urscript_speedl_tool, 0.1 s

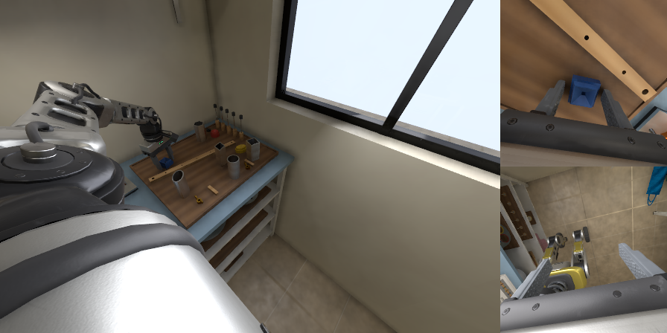R 293 131 -69, 0 100 0, 73 0 -68, 110. L -358 506 562, 1 100 0, -41 0 -91, 60. Base. Head 43 44. Camera 536, 0 69 72, 100 0 0

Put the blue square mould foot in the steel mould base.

speedl(in_tool([0.000, 0.000, 0.000, 0.00, 0.00, 0.00]), a=5) # right
rq_move(0) # right
speedl(in_tool([0.000, 0.000, 0.000, 0.00, 0.00, 0.00]), a=5) # left
rq_move(185) # left
set_base([0.000, 0.000, 0.00])
set_head([0.00, 0.00])
